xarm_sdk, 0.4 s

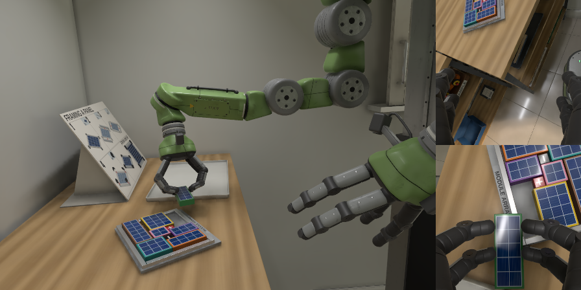R 534 -201 60, -1 44 -90, 100 0 -1, 27, tips 18 -22 131, 18 22 131, -18 23 131, -18 -23 131. L 392 201 138, 38 -55 -74, -92 -14 -36, 126, tips 18 74 147, 18 -74 147, -18 -74 147, -18 74 147. Base. Camera 665 527 350, -29 -93 -23, -95 31 -5
right.set_servo_cartesian([534.4, -200.7, 60.5, -179.6, -26.0, 89.9])
right.set_gripper_position(185)
right.move_thumb(18.4, -21.7, 131.0)
right.move_index(18.4, 21.7, 131.0)
right.move_middle(-18.4, 23.0, 131.1)
right.move_ring(-18.4, -23.0, 131.1)
left.set_servo_cartesian([392.0, 201.5, 138.1, -153.9, -34.3, -96.7])
left.set_gripper_position(850)
left.move_thumb(18.4, 74.0, 146.6)
left.move_index(18.4, -74.1, 146.5)
left.move_middle(-18.4, -74.1, 146.5)
left.move_ring(-18.4, 74.1, 146.5)
base.move(0.0, 0.0, 0.0)

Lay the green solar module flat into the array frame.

right.set_servo_cartesian([560.1, -146.3, 53.0, -179.8, -26.1, 102.3])
right.move_index(18.4, 22.0, 131.1)
right.move_middle(-18.4, 14.1, 127.1)
right.move_ring(-18.4, -14.0, 127.1)
left.set_servo_cartesian([392.1, 201.7, 137.6, -153.9, -34.3, -96.7])
base.move(-0.1, -0.1, 0.0)
